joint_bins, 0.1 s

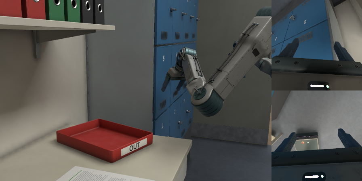R joints 48 0 68 0 -115 0, 724 -239 987, 0 0 -100, 0 -100 0, 110. L joints 4 41 123 30 -92 27, 520 420 986, 49 12 -86, -15 99 5, 93. Torso joints 820. Camera -742 1209 1256, 89 -41 -19, -42 -91 0

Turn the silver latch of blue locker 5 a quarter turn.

128 128 128 128 128 128 255 129 112 128 109 137 122 174 128
